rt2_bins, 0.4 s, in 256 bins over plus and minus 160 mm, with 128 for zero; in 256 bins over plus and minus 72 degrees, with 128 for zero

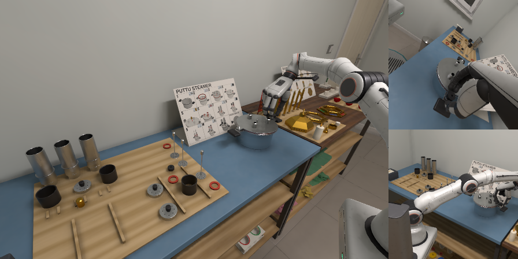R 517 -487 134, 0 0 -100, 45 89 0, 36, tips 21 38 176, 34 95 178, 9 95 178, -14 57 94, -30 56 84. Base. Camera 383 532 571, 46 -73 -50, -84 -54 2

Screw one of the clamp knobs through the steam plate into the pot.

0 128 128 128 128 128 128 206 128 131 128 128 124 128 128 123 128 128 128 128 128 128 128 128 128 128
